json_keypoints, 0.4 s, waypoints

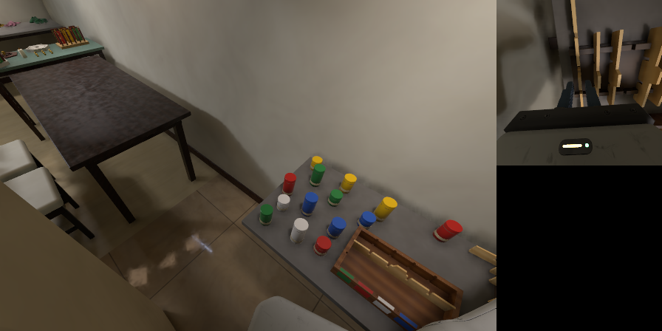R 591 -549 84, 1 0 -100, -96 27 -1, 22. Base. Camera -3 184 773, 64 30 -71, 42 -91 0
{"arm": {"points": [590.4, -548.9, 204.2, 611.5, -554.9, 84.4, 570.6, -543.4, 84.1]}, "base": [0.0, 0.0, 0.000]}

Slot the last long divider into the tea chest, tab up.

{"arm": {"points": [590.1, -548.0, 158.4, 611.2, -554.0, 38.6, 570.3, -542.5, 38.3]}}
